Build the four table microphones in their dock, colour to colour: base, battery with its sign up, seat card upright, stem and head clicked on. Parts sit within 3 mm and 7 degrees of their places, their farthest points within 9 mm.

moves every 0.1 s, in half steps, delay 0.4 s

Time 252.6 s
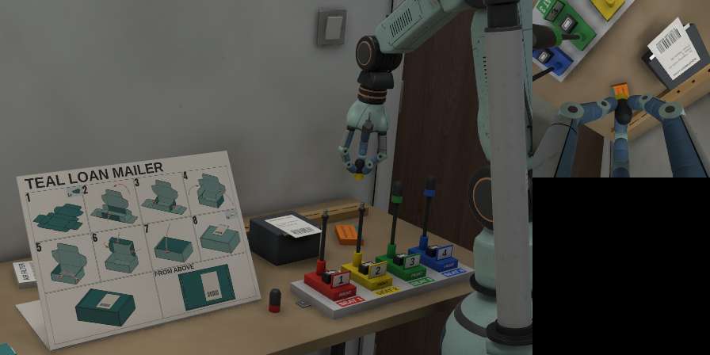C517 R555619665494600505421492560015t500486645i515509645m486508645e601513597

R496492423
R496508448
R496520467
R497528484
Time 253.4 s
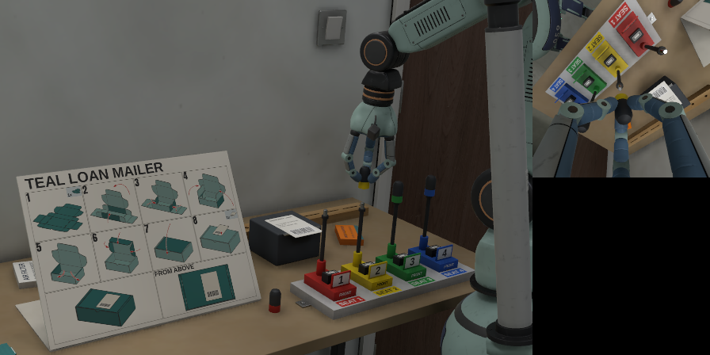C517 R554615633494600505421493560015t500486645i515509645m486508645e619512586

hold
hold
hold
R501504503
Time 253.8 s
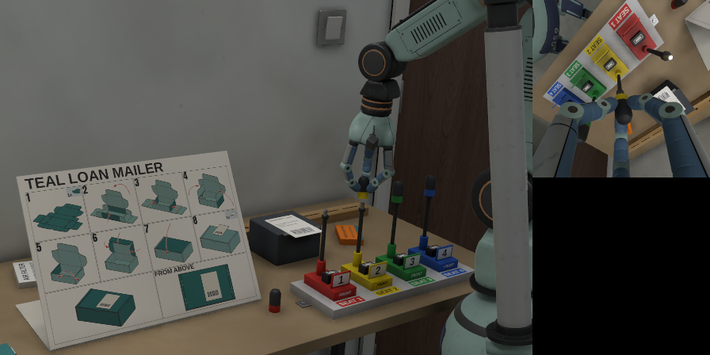C517 R554619633495600504421493561015t500486645i515509645m486508645e617512587

R503506505501500503500
R503508505501500504500
R503510503
R502512501
R500512500
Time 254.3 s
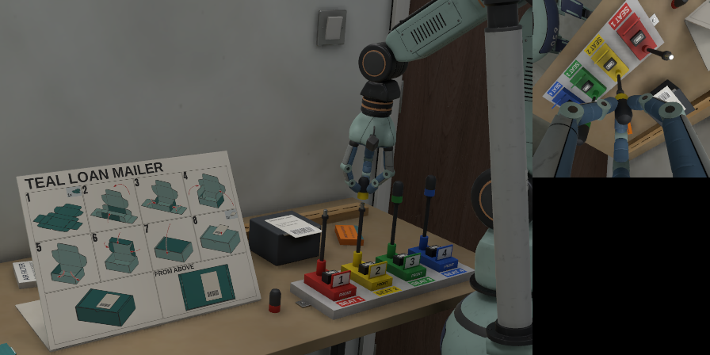C517 R554619633494600504421492560015t500486645i515509645m486508645e617512587

R500510500
R500508500
R500506500t500519489i472484480m528486481
hold
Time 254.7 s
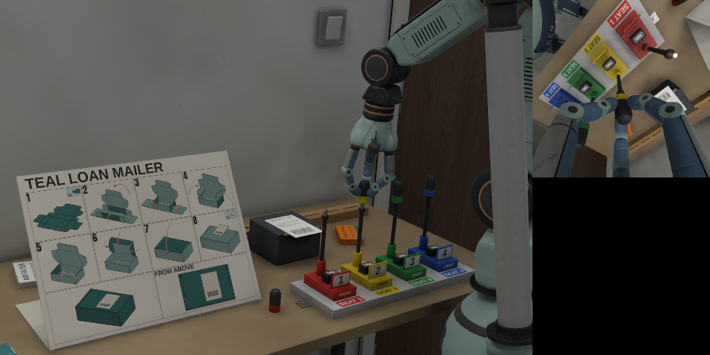C517 R554622634493600504421492560015t500486645i515509645m486508645e616512587

hold
R500508500
R500514500
R500518500500500500500
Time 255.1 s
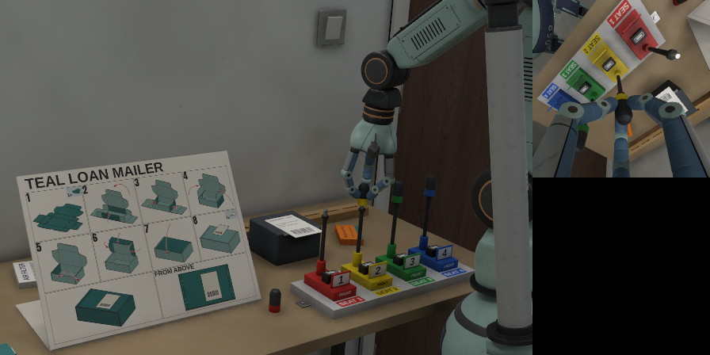C517 R554623634493600504421491560015t500487645i515508645m486508645e616512587

R500518500
R501522498
R500526500t500520488i473484481m526484481
R500524500
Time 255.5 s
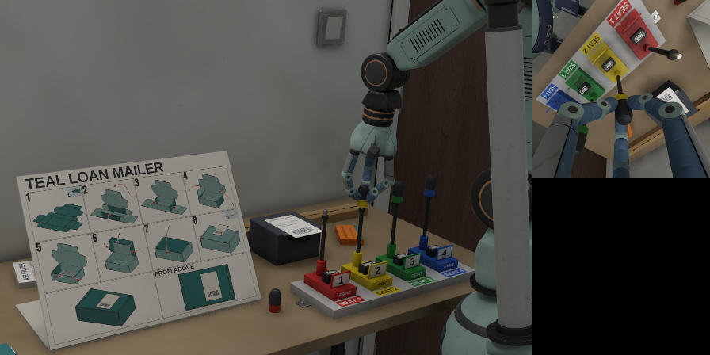C517 R554624634492600505421491560015t500487645i515508645m486508645e615512588

R500524500
R500524500
hold
hold
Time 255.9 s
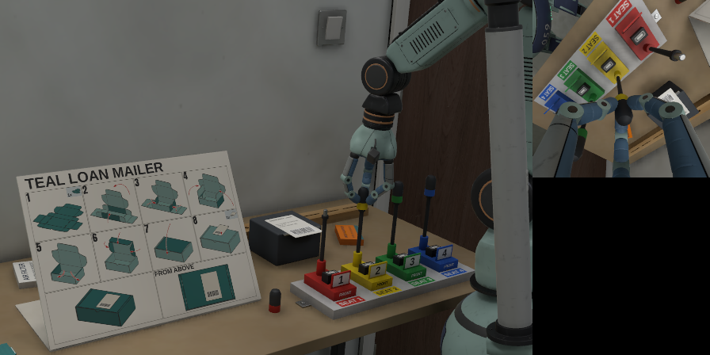C517 R554625634492600505421491560015t500487644i515508645m486508645e614512588

R500516500
R500508500t500515492i479488487m521488487
R500504500t500505498i492496497m508496497
R500500500t500499500i500501500m499500500
R500500500t500497500i502501500m498501500
R500498500t500497499i503502499m497502499
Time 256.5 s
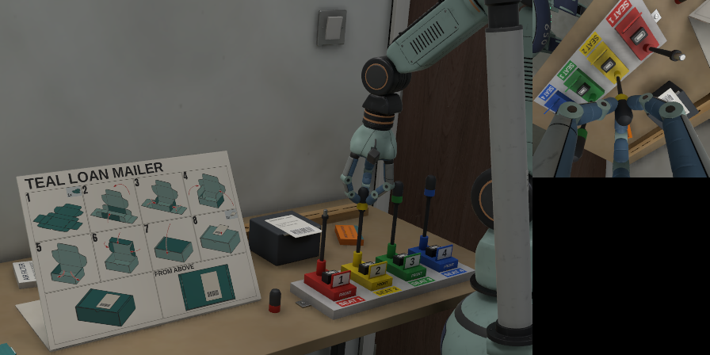C517 R554625634492600505421491560015t500486644i515508645m486508645e614512588

R500486500i502501500
R500470500
R500454500t500496501i501501501m498501501
R498444499t500494502i503502501m497502502
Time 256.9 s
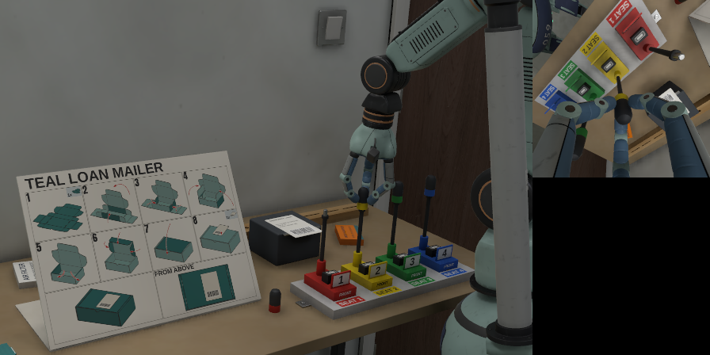C517 R554625634492600505421491560021t500483645i517510645m483509645e615512588

R491452495t500494502m497502502
R481466487m497502501
R465484478
R449500469499500497500t500499500
